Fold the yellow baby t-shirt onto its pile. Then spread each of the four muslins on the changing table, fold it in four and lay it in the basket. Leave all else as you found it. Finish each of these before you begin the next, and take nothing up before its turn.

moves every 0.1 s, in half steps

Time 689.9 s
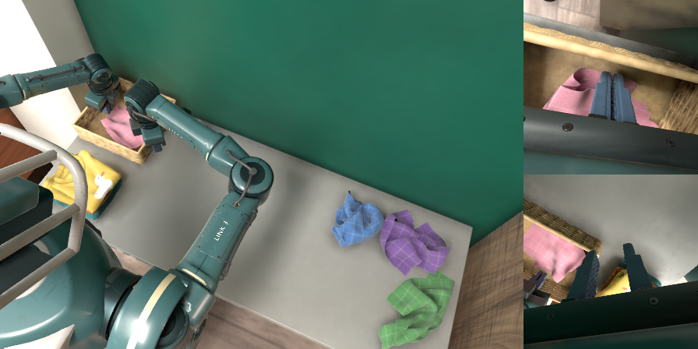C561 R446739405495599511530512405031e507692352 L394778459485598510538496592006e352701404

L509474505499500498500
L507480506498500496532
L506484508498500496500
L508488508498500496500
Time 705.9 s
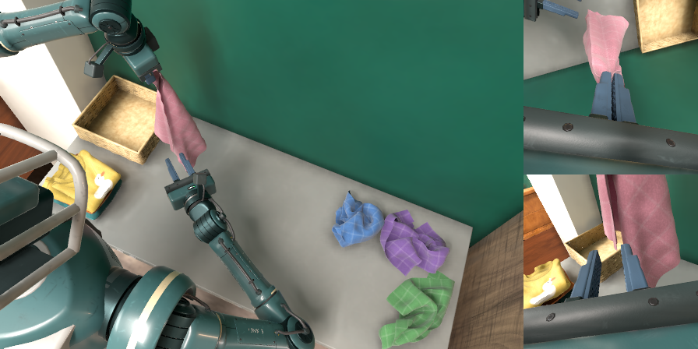C561 R460735393453511588588500547026e530743285 L452679407508598519439490578002e377649391

R490504522
R488504527
R486504528
R485506530
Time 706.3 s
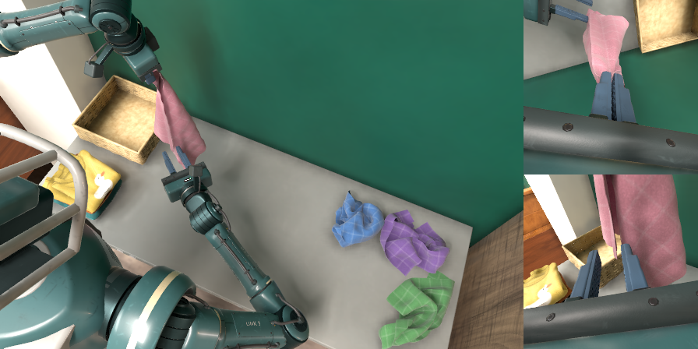C561 R457735398453510588588500547026e528745291 L452679407508598519439490578002e377649392

R485506532
R488504527
R489504520
R494502511
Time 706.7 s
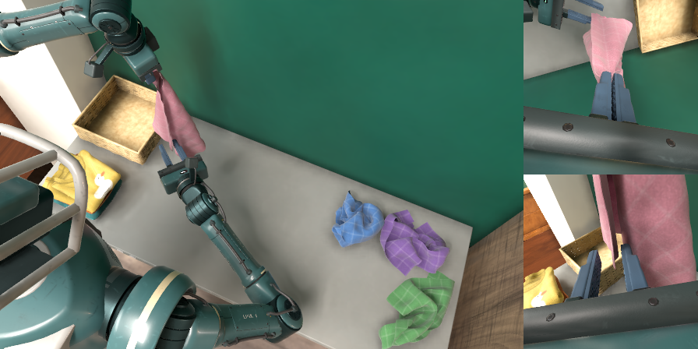C561 R454736404453511588588500547026e525747297 L452679407508598519439490578002e377649391

hold
hold
R502500499500500500474
hold
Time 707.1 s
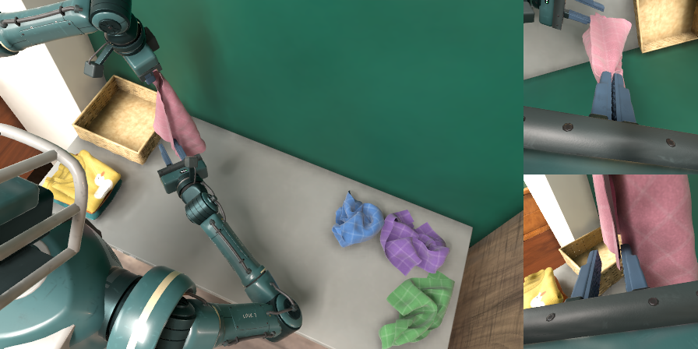C561 R455737404453511588588500547021e525747297 L452679407508598519439490578002e377649391

hold
hold
hold
hold
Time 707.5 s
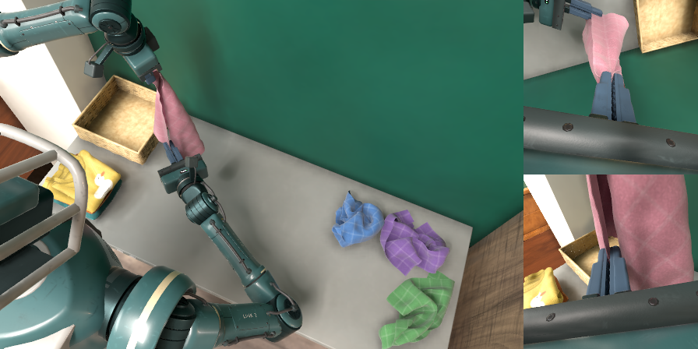C561 R455736404453511588588500547002e525747297 L452679407508598519439490578002e377649392

hold
hold
hold
hold
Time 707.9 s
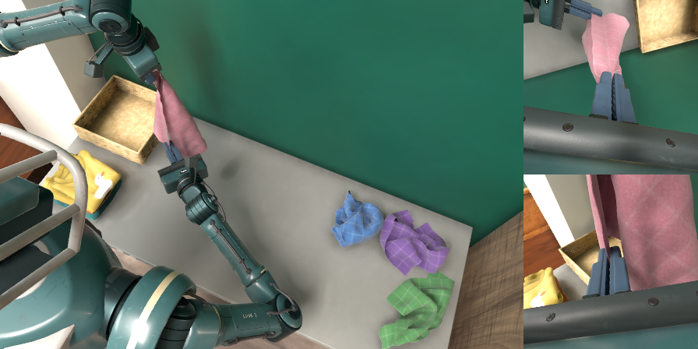C561 R455736404453511588588500547002e525747297 L452679407508598519439490578002e377649392

hold
hold
R517492493492490492500 L500508504499494498500
R537488484484480487500e595374518 L499514509498490496500
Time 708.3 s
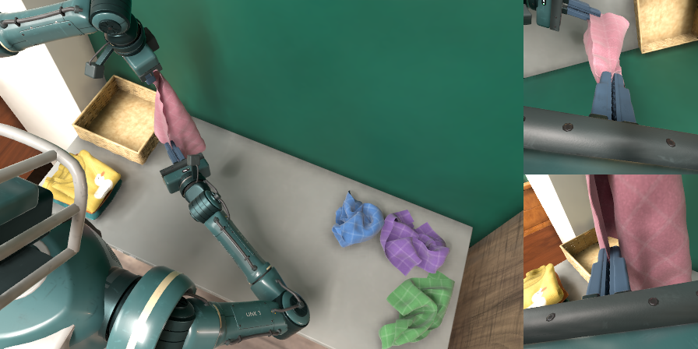C561 R457735403450515585586499551002e528743298 L452680407508598519436491577002e377649392

R545488483481478486500 L501516513498490494500
R542490487484480487500 L500514511498490496500
R533488490489484489500 L499512509498490496500
R523492492492488492500 L501508506
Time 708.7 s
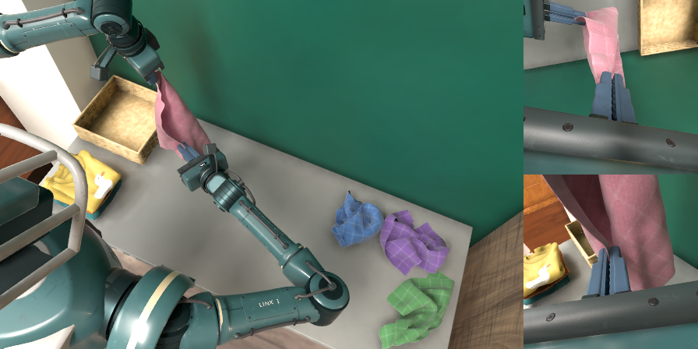C561 R465733400441528576578498562002e544714301 L452683410510598518431493572002e376651393

R516496496494492496500 L502506504499496498500
R512494497497494497500 L501504502
R495494493497488499500e505418522 L501504502499498498500
R491496493496488500500e498390536 L500504504499496498500e498500501
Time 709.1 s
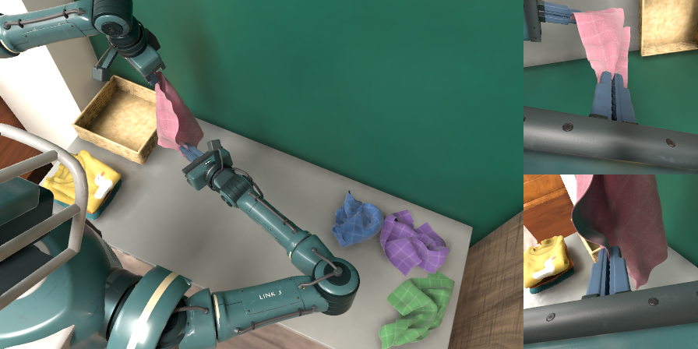C561 R465731399436530571574498568002e546699303 L452684410510598518430495571002e376652394

R514496498496494495500e489376531 L500506504
R537494500495498493500e479366522 L502506504499496498500
R547488498496494491500 L503510507499494498500
R543486493493488490500e467396510 L502512510499492498500
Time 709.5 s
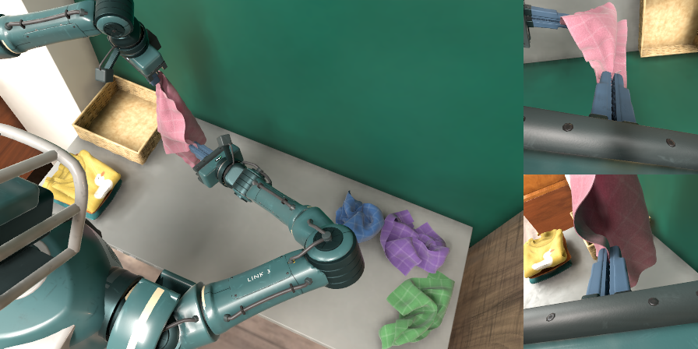C561 R473729399435535567570496571002e542671308 L453686412511598518427496568002e376652394

R540484492493486488500e482440493 L505516511498490496500
R541484494492486486500e493470483 L507516512498490496500
R542482497490486482500e497478482 L507518512499492498500
R541482500489488479500e494476485 L507518512499492498500
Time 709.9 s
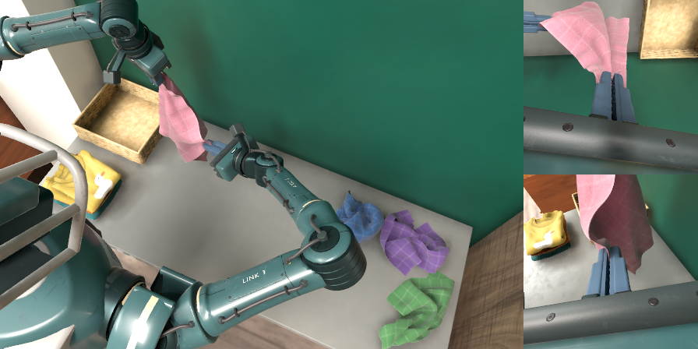C561 R481725397433547557562494578002e540662305 L454689414511598518422498563002e376654395

R542480502487488475500e489472494 L507516512499490498500
R543480504486488473500e483468501 L508516514498490496500
R543480508486490471500e478464509 L509516516498492496500
R541480511485492469500e474464515 L507518517499492498500
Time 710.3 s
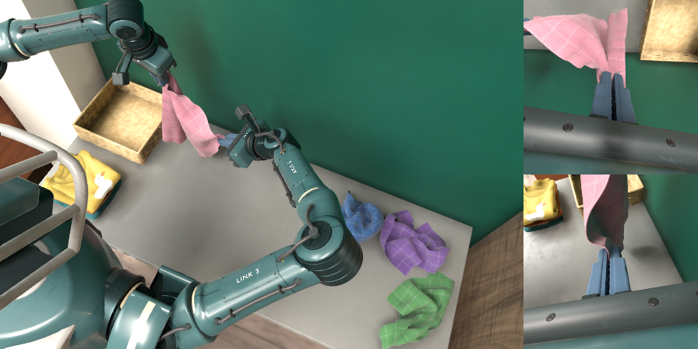C561 R491721399440565546554490584002e536656305 L456693417512598517418500558002e377656396

R542478512484492468500e471464519 L509516516499490498500
R542478512486492467500e470468521 L509516516499490498500
R540480513487494469500e469470524 L510516518499492498500
R540480513487496471500e469474524 L510518519498492496500
